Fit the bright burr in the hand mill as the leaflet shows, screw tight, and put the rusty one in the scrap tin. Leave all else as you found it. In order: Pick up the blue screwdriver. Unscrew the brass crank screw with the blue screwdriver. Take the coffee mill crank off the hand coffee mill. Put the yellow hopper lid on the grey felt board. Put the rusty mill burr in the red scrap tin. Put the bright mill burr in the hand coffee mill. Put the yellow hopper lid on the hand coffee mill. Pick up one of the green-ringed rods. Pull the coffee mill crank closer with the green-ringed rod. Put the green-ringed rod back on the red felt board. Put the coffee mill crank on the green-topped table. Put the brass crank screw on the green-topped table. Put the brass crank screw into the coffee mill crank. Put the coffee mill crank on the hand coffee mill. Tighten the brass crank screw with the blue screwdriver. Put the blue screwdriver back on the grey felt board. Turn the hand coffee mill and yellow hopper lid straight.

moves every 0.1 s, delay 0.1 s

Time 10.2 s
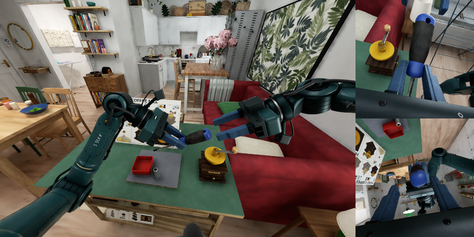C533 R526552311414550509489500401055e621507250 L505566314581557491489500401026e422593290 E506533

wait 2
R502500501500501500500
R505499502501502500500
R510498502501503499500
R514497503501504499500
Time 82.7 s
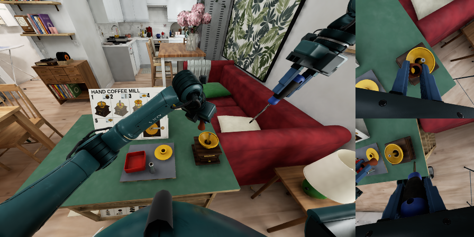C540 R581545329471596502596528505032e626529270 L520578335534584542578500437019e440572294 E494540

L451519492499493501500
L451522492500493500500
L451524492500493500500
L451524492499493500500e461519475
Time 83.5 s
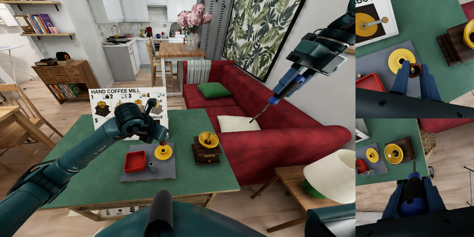C540 R581545329471596502596528505032e626529270 L479596328525584548589500454019e406586274 E494540

L452522492500493500500
L453522492500493500500
L454522492500493500500
L457520493500494501500
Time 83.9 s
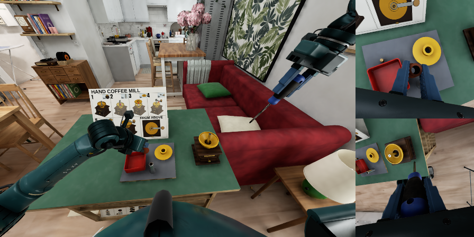C540 R581545329471596502596528505032e626529270 L459606325520584550593499464019e390586257 E494540

L467515494500495501500
L479510496500497500500
L490505498
hold
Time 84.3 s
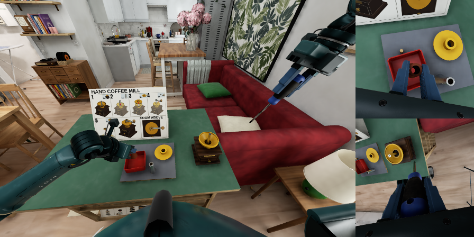C540 R581545329472596502596528505032e626529270 L449611323517584551595500468019e384583248 E494540

hold
hold
L500505500
L500511501
L501520501
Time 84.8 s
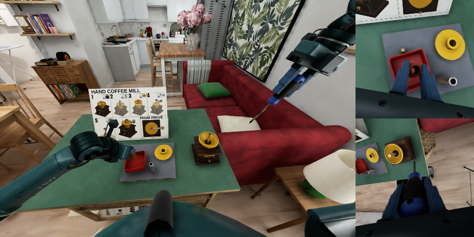C540 R581545329472596502596528505032e626529270 L449613323517584551595500468019e384584248 E494540

L501525501
L501526500
L500522500
L500514500
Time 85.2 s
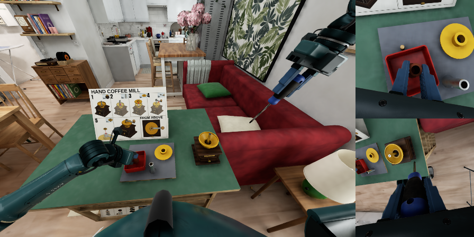C540 R581545329472596502596528505032e626529270 L449623324517584551595500468019e385587245 E494540

L500507500
L500502500
hold
hold
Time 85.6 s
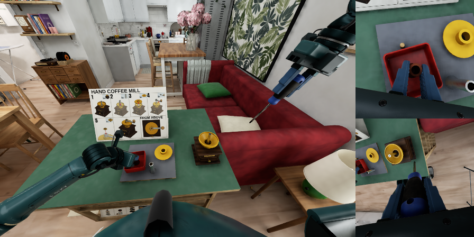C540 R581545329472596502596528505032e626529270 L449625324517584551595500468019e385588244 E494540

L500500500500499500521
hold
hold
hold
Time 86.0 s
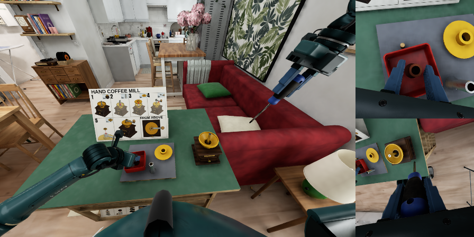C540 R581545329472596502596528505032e626529270 L449625324517584551595500469040e386588244 E494540

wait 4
L500496500
L500490500
L500481500
L501475499500501500500
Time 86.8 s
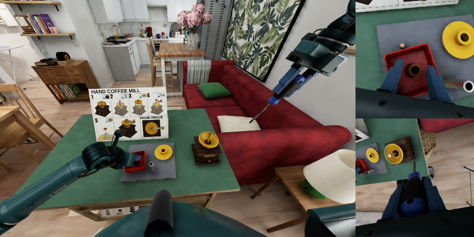C540 R581545329472596502596528505032e626529270 L449622324517584551595500469040e385587246 E494540

L505475497499502500500
L510479495498503501500
L521489491497505501500
L531498486496507502500
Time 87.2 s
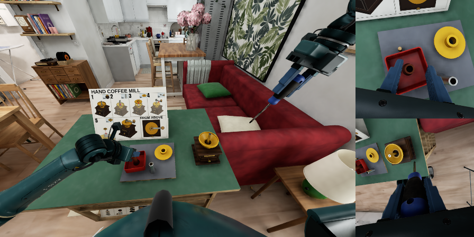C540 R581545329472596502596528505032e626529270 L452613322518585549594500466040e386586251 E494540

L537504483496508502500
L536506483496508502500
L528506487497506501500
L518504492498504501500
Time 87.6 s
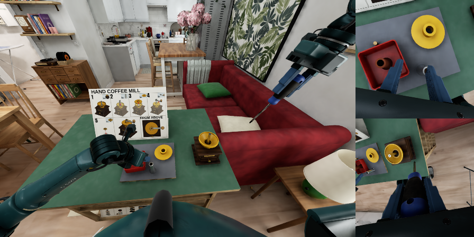C540 R581545329472596502596528505032e626529270 L467614315521588542589500455040e395590257 E494540

L509502496498502500500
hold
hold
hold
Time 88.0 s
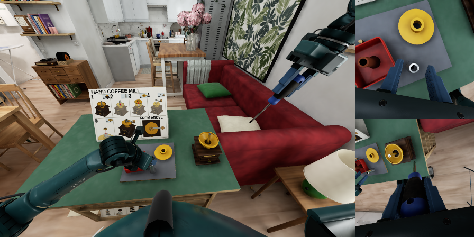C540 R581545329472596502596528505032e626529270 L470615314521589539588499453040e396591258 E494540

L500505500500499500493
L500510500
L501517500501498500500
L501520500501498500500
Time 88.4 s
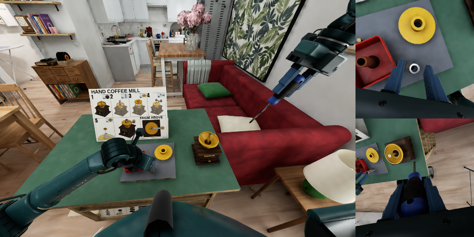C540 R581545329472596502596528505032e626529270 L470619314521589540589500455033e396592257 E494540

L501519500
L501515500500499500500
L500511500
L500507499
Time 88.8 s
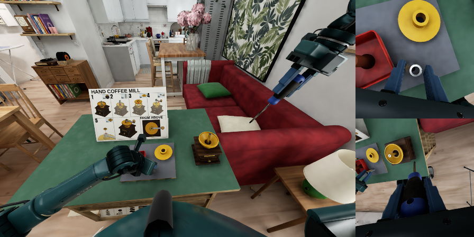C540 R581545329472596502596528505032e626529270 L471626314520589541590500456033e397594254 E494540

hold
hold
L500500501500500500467
hold
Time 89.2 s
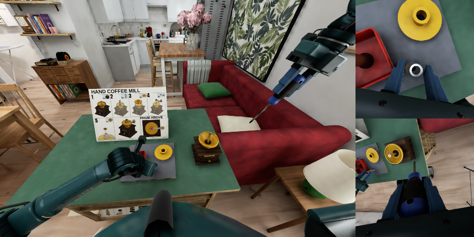C540 R581545329472596502596528505032e626529270 L470627314520589541590500456028e397595254 E494540

hold
hold
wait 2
L500495500
L501489500
